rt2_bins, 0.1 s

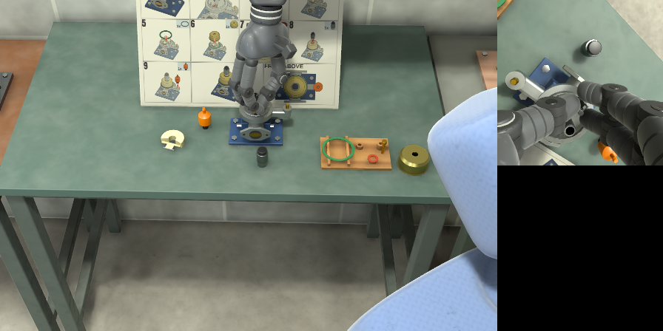R 746 84 113, -21 16 -96, -30 93 22, 0, tips 0 -11 176, 15 6 177, -15 11 179. Base. Camera -232 378 1070, 64 -18 -75, -28 -96 -1

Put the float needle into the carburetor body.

0 128 128 128 128 128 128 247 128 128 128 128 129 128 128 129 128 128 128 128
